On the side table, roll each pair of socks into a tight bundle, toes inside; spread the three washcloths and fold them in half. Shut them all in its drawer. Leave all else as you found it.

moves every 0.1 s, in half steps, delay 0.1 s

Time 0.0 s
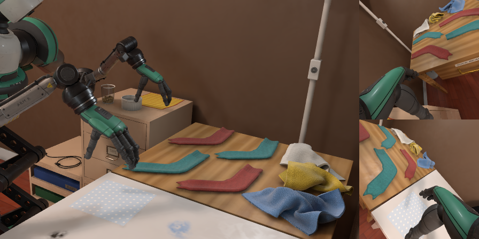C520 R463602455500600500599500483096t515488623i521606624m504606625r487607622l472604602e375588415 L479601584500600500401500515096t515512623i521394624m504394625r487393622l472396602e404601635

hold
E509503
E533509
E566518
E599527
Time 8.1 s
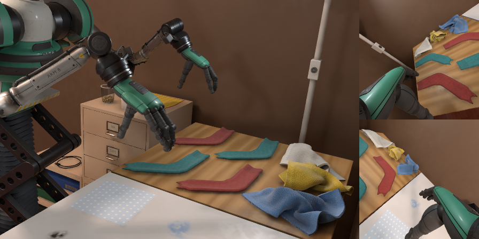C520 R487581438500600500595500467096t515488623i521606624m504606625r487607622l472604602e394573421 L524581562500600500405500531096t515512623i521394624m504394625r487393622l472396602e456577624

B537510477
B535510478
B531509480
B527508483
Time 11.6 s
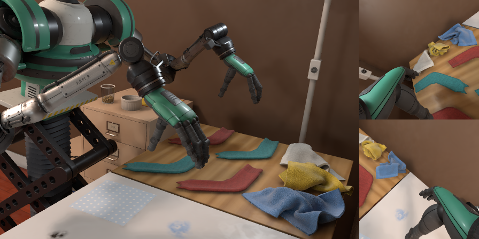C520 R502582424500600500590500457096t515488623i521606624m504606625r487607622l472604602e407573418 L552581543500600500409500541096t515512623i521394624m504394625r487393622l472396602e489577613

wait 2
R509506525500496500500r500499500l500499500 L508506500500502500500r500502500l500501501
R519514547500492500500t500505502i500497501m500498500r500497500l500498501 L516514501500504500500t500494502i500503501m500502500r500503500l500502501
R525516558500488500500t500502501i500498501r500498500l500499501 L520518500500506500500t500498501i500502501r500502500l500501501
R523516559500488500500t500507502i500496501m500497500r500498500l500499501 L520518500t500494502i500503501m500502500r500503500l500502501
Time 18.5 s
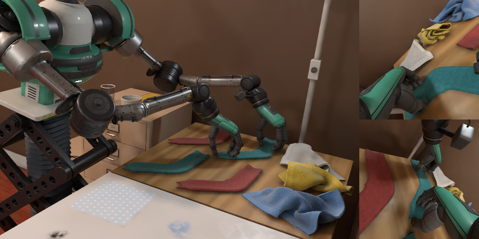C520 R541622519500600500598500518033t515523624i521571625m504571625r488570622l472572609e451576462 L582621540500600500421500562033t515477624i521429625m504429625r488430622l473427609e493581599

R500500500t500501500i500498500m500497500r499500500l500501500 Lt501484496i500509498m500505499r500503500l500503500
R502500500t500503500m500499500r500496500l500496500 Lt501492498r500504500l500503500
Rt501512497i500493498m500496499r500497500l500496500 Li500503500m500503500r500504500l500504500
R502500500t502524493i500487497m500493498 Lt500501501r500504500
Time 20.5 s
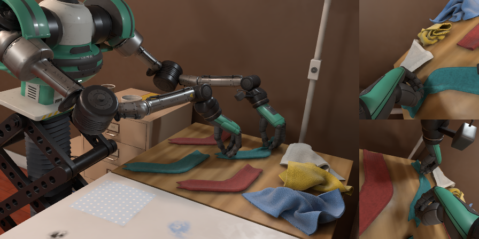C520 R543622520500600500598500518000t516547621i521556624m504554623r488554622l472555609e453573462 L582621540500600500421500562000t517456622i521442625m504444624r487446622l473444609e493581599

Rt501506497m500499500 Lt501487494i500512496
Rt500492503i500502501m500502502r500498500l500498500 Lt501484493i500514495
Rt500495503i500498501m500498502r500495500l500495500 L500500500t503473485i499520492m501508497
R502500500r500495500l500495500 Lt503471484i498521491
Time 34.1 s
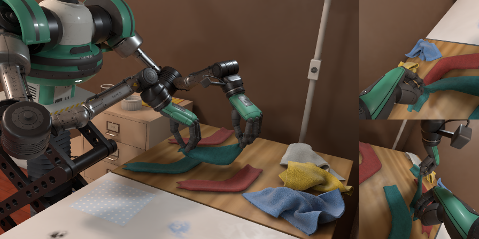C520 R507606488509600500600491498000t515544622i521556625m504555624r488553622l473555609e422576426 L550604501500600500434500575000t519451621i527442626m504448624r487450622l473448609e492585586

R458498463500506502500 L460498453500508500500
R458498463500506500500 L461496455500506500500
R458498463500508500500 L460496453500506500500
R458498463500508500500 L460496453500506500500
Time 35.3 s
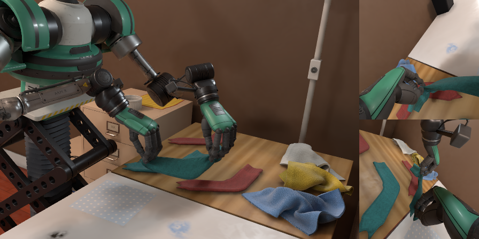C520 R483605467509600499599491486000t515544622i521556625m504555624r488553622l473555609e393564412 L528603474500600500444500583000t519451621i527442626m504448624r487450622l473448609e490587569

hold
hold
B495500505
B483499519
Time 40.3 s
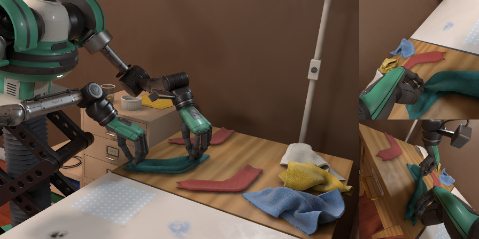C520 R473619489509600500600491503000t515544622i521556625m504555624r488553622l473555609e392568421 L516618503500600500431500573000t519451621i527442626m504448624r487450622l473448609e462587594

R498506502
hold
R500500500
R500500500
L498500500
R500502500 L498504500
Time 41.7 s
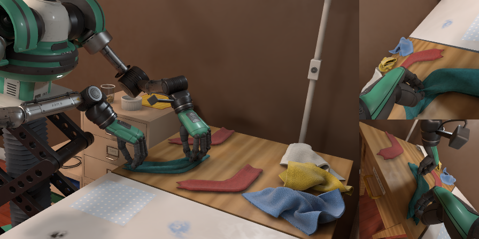C520 R473620489509600500600491503000t515544623i521556625m504556625r488552622l473554609e392569421 L515620504500600500431500573007t515464625i521444625m504442625r487443622l473441609e461588595

Rt500495501i500501500r500504500l500504500
Rt500493502i500502501m500501501r500506500l500506500 Lt500499499
R498500498t500493501i500504501m500503501r500507500l500506500 Lt500501500i500498500m500498500r500498500l500498500
Rl500505500 Lt500502500i500497500m500498500r500497500l500497500
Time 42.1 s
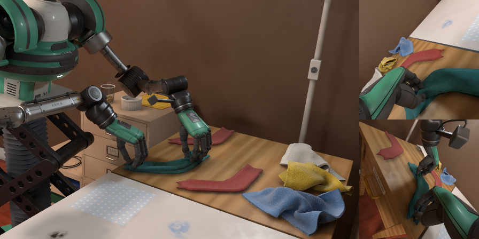C520 R473620489509600500600491503003t515539624i521557625m504557625r488555621l473558609e392569421 L515620504500600500431500573011t515467624i521441625m504440625r487440622l473438609e461588595

Rt500497500
Rr500501500
Rt500498500i500502500m500502500r500502500l500502500 Lt500502500i500498500m500498500r500498500l500498500
R498498500t500498500r500502500 Lt500503500i500497500m500497500r500497500l500497500
Ri500502500m500502500
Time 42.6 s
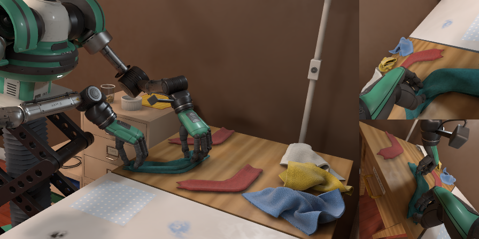C520 R473620489509600500600491503012t515533624i521560626m504560625r488561621l473563609e391569421 L515620504500600500431500573017t515469624i521437625m504437625r487436622l473435609e461588595

hold
Rt501498500i500502500m500502500r500502500l500502500 Lt500502500i500498500m500498500r500498500l499498500
Ri500502500m500502500 Lt500503500i500498500m500497500r500498500l499497500
R498500500t500498500r500502500 Li500498500r500498500l500498500
Ll500499500
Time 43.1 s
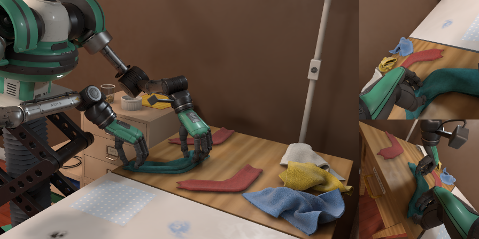C520 R472620489509600500600491503017t515531624i521563626m504563625r488563621l472565609e391569421 L515620504500600500431500573024t515472624i521434625m504434625r487433622l472431609e461588595

Rt500498500i500502500m500502500r500502500l500502500 Lt500502500i500498500m500498500r500498500l500498500
Rt500498500r500502500 Lt500503500i500497500m500497500r500497500l500497500
hold
hold
Rt500498500i500502500m500502500r500502500l500502500 Lt500502500i500498500m500498500r500498500l500498500
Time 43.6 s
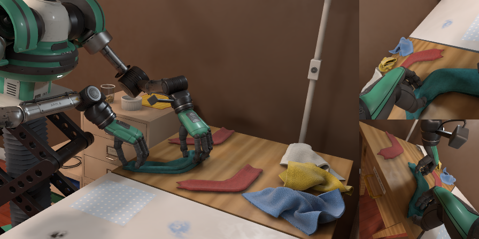C520 R472620489509600500600491503022t515528624i521565626m504565625r488566622l472568609e391569421 L515620504500600500431500573032t515476624i521430625m504430626r487429622l473427609e461588595

Rt500498500 Lt500503500i500497500m500498500r500497500l500497500
R498498500i500502500m500502500l500502500 Lm500498500
hold
Rt500498500i500502500m500502500r500502500l500502500 Lt501502500i500498500m500498500r500498500l500498500
Rl500502500 Lt501503500i500497500m500497500r500497500l500497500
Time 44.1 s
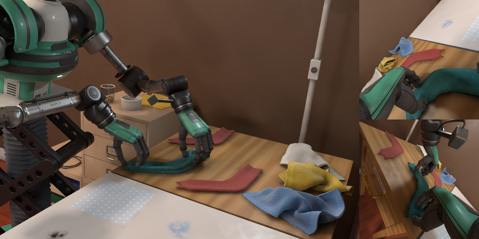C520 R472620489509600500600491503026t515526624i521568626m504568626r488568622l472570609e391569421 L515620504500600500431500573037t515479624i521427625m504427626r487426622l473424609e461588595

R498500498t500498500 Li500498500r500498500l500498500
Lt500502500
Rt500498500i500502500m500502500r500502500l500502500 L500496502
R500494502 L503486505
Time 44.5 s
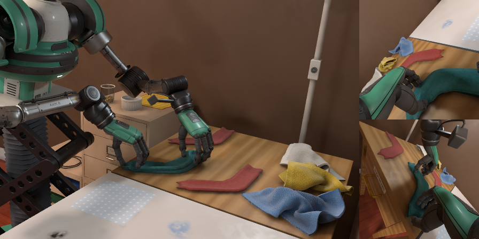C520 R472620489509600500600491503029t515525624i521569626m504569626r488570622l472572609e391568421 L515620504500600500431500573042t515481624i521425625m504425626r487424622l473422609e461588595

R500488502t500498500i500502500m500502500l500502500 L507474513
R500486500t501498500i500502500m500502500r500501500 L510468516
R500486498t501498500i500502500r500502500l500502500 L510466516
R500486500t500498500i500502500m500502500r500502500l500502500 L509466514
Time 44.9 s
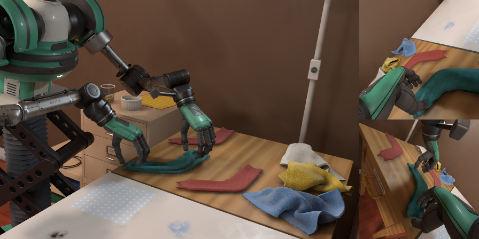C520 R472618489509600500600491503035t515522624i521572626m504572626r487572622l472574609e391568421 L517613507500600500431500573042t515482624i521425625m504425626r487424622l473422609e462586597

R500486500t500498500i500502500m500502500r500502500l500502500 L509468514
R500486500t500498500m500502500r500502500l500502500 L507468515
R500486500t500498500 L507470515
L506480509
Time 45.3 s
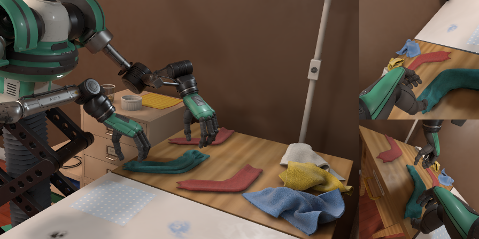C520 R472615489509600500600491503039t515520624i521574626m504574626r487575622l472576609e391567420 L519607510500600500431500573042t515482624i521425625m504425626r487424622l473422609e464584598

hold
R500500500
hold
Rt500501500i500499500m500499500r500499500l500499500 L501500504500502500500
R500504502502502500500 L508498517500516500500
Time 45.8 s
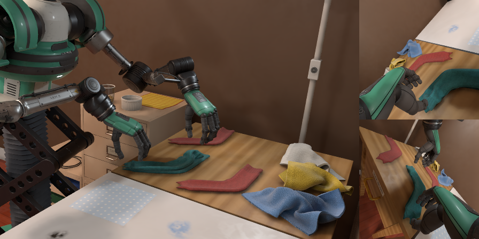C520 R472615489509600500600491503040t515519624i521574626m504574626r487575622l472577609e391567420 L519606510500600500431500573042t515482624i521425625m504425626r487424622l473422609e465584599

R498508502500504502500t500502500i500498500m500498500r500497500l500498500 L517498531500530500500
R498510502500504502500t500505499i500497499m500498499r500498500 L523498540500536500500
R500510502t500502500i500498500m500497500r500498500 L523496542500536500500
R500510500500504502500t500502500i500498500m500499500r500498500l500498500 L523496540500536500500
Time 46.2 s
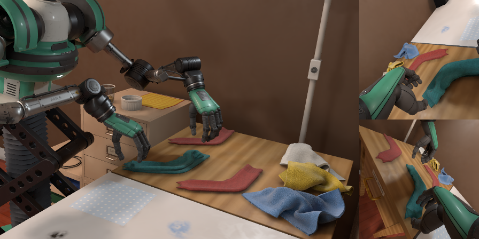C520 R472616489508600500600492500034t515523624i521571625m504572625r487572622l472575609e391568421 L523606517500600501449500586042t515482624i521425625m504425626r487424622l473422609e466581605

R498510500t501507499i500496499m500498499 L522496538498536500500
R498510500t500501500i500499500m500499500 L520496537498534500500
R500508502t500499500i500501500 L518496535500532500500
R500508500 L517496533500530500500
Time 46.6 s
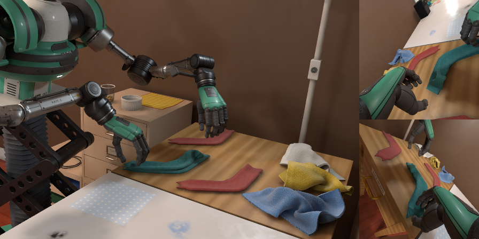C520 R472619490507600500600493499028t516526624i521569625m504570625r487571622l472573609e392569422 L527605525500600500473500596042t515482624i521425625m504425626r487424622l473422609e468578608

R500510500 L517498531500530500500
R500510500 L519498531500530500500
R498508500 L517496531502528500500
L510496520502518500500
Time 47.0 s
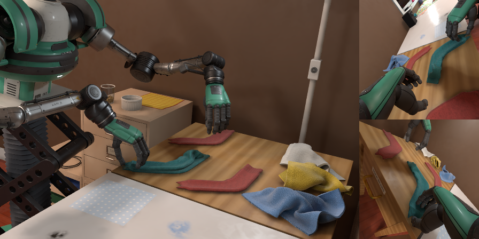C520 R472620490507600500600493499031t515524624i521570625m504570625r487571622l472573609e391570422 L530604531500600499492501600042t515482624i521425625m504425626r487424622l473422609e470575608

R500500500
hold
hold
R495500503500502498500
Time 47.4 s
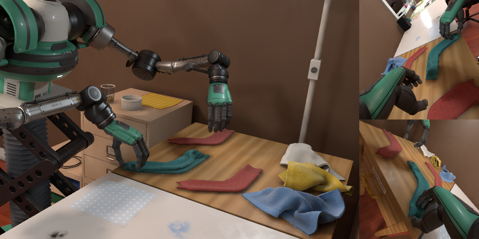C520 R472621490507600500600493499031t515524624i521570625m504570625r487571622l472573609e391570422 L532604534500600500500500600042t515482624i521425625m504425626r487424622l473422609e471574608

R489500506499504496500m500501500
R485500507499504496500
R483500508500504498500
R485500505500504498500e498498498
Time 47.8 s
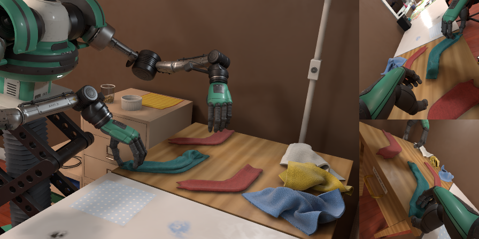C520 R469621491509600499599491496032t515524624i521570625m504571625r487571622l472573609e390571422 L532604534500600500500500600042t515482624i521425625m504425626r487424622l473422609e471574607

R485500507501504496500m500499500
R487500507
R487502507500502498500
R491500504500502498500
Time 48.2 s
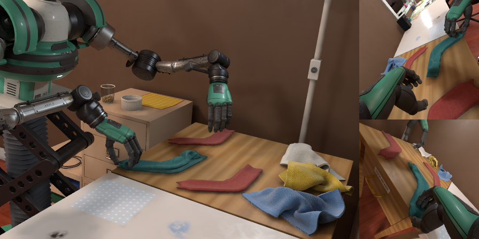C520 R467621492512599500599488494032t515524624i521570625m504570625r487571622l472573609e389571422 L532604534500600500500500600042t515482624i521425625m504425626r487424622l473422609e471574607

hold
hold
hold
R496502501498500490500
R493504504498502480500
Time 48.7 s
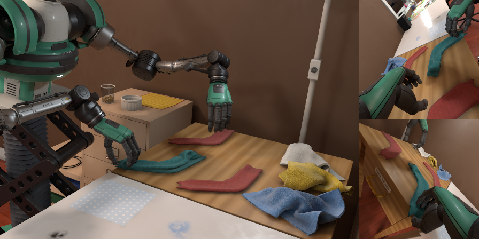C520 R466621492512599499599488493032t515524624i521570625m504570625r487571622l472573609e389571422 L532604534500600500500500600042t515482624i521425625m504425626r487424622l473422609e471574607

R489506504499502478500
R489506504499502478500
R489506504499502476500
R489506504497502476500 L500500500
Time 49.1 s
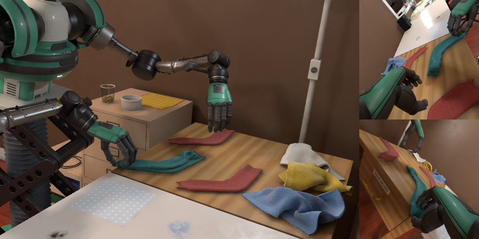C520 R464622493527596498596473492032t515524624i521570625m504570625r487571622l472573609e384572423 L532604534500600500500500600042t515482624i521425625m504425626r487424622l473422609e471574607

R491506504497502476500
R493506504499502474500
R493506504499500474500
R493506504499500474500
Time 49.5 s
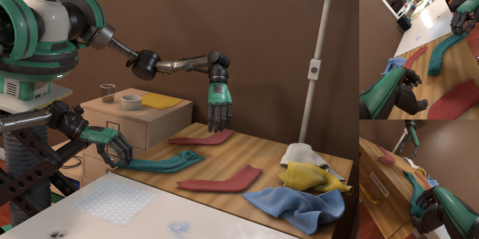C520 R463623494547588496588453492032t515524624i521570625m504570625r487571622l472573609e378575425 L532604534500600500500500600042t515482624i521425625m504425626r487424622l473422609e471574607

R493506504498502472500
R493508504496502472500
R493508504497502474500e496514511
R493506504497500476500
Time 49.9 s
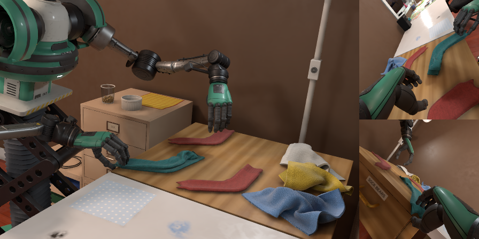C520 R462625494563577493577436492032t515524624i521570625m504570625r487571622l472573609e375578427 L532604534500600500500500600042t515482624i521425625m504425626r487424622l473422609e471574607

R496504501499500484500
hold
hold
hold
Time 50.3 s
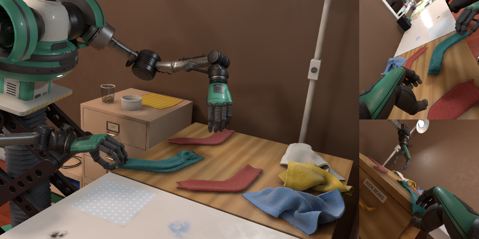C520 R462625495570571493570429493032t515524624i521570625m504570625r487571622l472573609e375579428 L532604534500600500500500600042t515482624i521425625m504425626r487424622l473422609e471573607

R502498500m500499500r500496500l500496500
R502496500t500505500i500497500m500498500r500495500l500494500
R502496500t500503500m500497500r500498500l501497500
R502496500t500503500m500498500r500497500l501497500
Rt500500501m500498500r500499500l500499500
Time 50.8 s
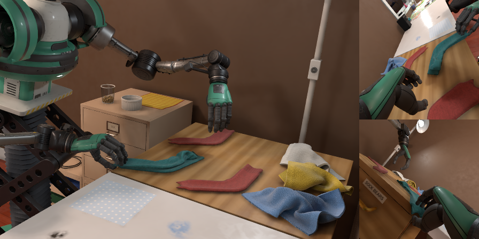C520 R462625495570571493570429493026t515527624i521568625m504568625r487567622l472568609e375579428 L532604534500600500500500600042t515482624i521425625m504425626r487424622l473422609e471573607

R502496500t500501500m500499500r500496500l500497500
R502496500t500506498i500496499m500498499l500497500
R502496500t500504500i500496500m500495500
R502496500
